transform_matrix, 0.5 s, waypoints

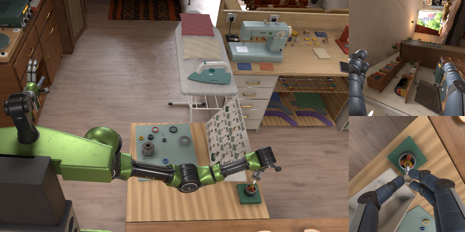R 253 -911 938, 0 0 -100, -88 48 0, 6, tips 0 -12 145, 12 11 147, -12 11 147. L 643 220 1176, 95 0 32, 32 0 -95, 126, tips 0 75 145, 12 -74 147, -12 -74 147. Base. Camera -622 -440 2203, 70 -3 -71, 3 -100 7
right matrix: -0.481 -0.877 -0.004 0.253 -0.877 0.481 -0.002 -0.911 0.004 0.003 -1.000 0.938; gripper: 0.006; thumb: 0.000 -0.012 0.145; index: 0.012 0.011 0.147; middle: -0.012 0.011 0.147
left matrix: -0.001 0.320 0.947 0.643 -1.000 0.000 -0.001 0.220 -0.001 -0.947 0.320 1.176; gripper: 0.126; thumb: 0.000 0.075 0.145; index: 0.012 -0.074 0.147; middle: -0.012 -0.074 0.147
base: 0.000 0.000 0.000

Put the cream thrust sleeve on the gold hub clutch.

right matrix: -0.480 -0.877 -0.036 0.255 -0.877 0.480 0.003 -0.910 0.014 0.033 -0.999 0.921; gripper: 0.000; thumb: 0.000 -0.007 0.144; index: 0.012 0.008 0.146; middle: -0.012 0.008 0.146
left matrix: -0.001 0.320 0.947 0.643 -1.000 -0.001 -0.001 0.220 0.001 -0.947 0.320 1.176
base: 0.000 0.000 0.001
